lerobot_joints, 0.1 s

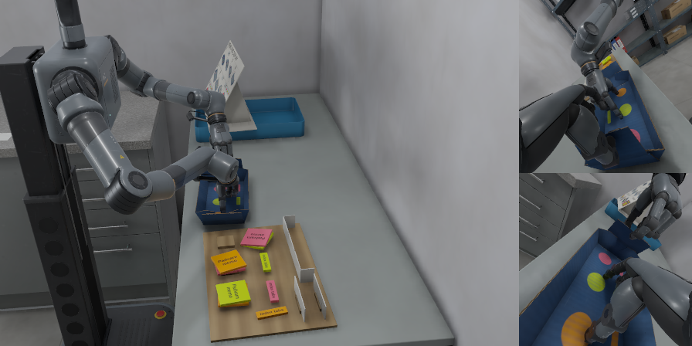R joints 28 47 -59 110 66 -48 -28, 443 -44 15, -1 2 -100, 14 99 2, 65, tips 17 -11 122, 28 98 126, 6 44 75, -13 40 67. L joints 13 52 -36 125 72 -55 -32, 433 80 99, 4 -16 -99, -20 97 -16, 33, tips 17 -13 110, 27 -80 112, 6 -44 75, -13 -40 67. Torso joints 769. Base. Camera 454 -1511 909, 6 88 -47, 100 -9 -3
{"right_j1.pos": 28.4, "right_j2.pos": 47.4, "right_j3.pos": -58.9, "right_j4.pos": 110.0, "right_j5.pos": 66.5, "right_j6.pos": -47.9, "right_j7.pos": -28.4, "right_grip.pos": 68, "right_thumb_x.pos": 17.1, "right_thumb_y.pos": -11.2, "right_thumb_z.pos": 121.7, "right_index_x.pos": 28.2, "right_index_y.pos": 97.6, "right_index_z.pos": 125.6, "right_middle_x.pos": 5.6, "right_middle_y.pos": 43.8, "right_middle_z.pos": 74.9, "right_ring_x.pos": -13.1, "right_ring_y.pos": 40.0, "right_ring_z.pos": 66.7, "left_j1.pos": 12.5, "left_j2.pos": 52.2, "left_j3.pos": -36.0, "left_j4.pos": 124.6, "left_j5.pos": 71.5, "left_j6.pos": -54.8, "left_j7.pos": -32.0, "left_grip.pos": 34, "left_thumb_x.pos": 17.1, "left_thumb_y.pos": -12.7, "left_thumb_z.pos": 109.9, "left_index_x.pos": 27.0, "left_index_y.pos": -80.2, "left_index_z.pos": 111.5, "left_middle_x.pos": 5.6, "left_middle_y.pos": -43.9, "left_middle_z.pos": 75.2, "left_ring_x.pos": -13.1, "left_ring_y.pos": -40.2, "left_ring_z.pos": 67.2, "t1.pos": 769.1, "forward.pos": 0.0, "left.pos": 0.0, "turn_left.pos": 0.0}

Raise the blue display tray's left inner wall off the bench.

{"right_j1.pos": 28.1, "right_j2.pos": 46.6, "right_j3.pos": -59.9, "right_j4.pos": 107.8, "right_j5.pos": 66.3, "right_j6.pos": -47.3, "right_j7.pos": -29.8, "right_grip.pos": 52, "right_thumb_x.pos": 16.1, "right_thumb_y.pos": -8.1, "right_thumb_z.pos": 121.8, "right_index_x.pos": 27.2, "right_index_y.pos": 91.3, "right_index_z.pos": 126.9, "right_middle_x.pos": 5.6, "right_middle_y.pos": 43.8, "right_middle_z.pos": 75.0, "right_ring_x.pos": -13.1, "right_ring_y.pos": 40.0, "right_ring_z.pos": 66.8, "left_j1.pos": 13.1, "left_j2.pos": 52.1, "left_j3.pos": -35.8, "left_j4.pos": 124.4, "left_j5.pos": 72.0, "left_j6.pos": -55.2, "left_j7.pos": -31.8, "left_grip.pos": 34, "left_thumb_x.pos": 17.1, "left_thumb_y.pos": -13.2, "left_thumb_z.pos": 109.7, "left_index_x.pos": 26.8, "left_index_y.pos": -80.2, "left_index_z.pos": 111.5, "left_middle_x.pos": 5.6, "left_middle_y.pos": -43.9, "left_middle_z.pos": 74.6, "left_ring_x.pos": -13.1, "left_ring_y.pos": -40.2, "left_ring_z.pos": 67.3, "t1.pos": 768.0, "forward.pos": -0.1, "left.pos": 0.0, "turn_left.pos": 0.0}
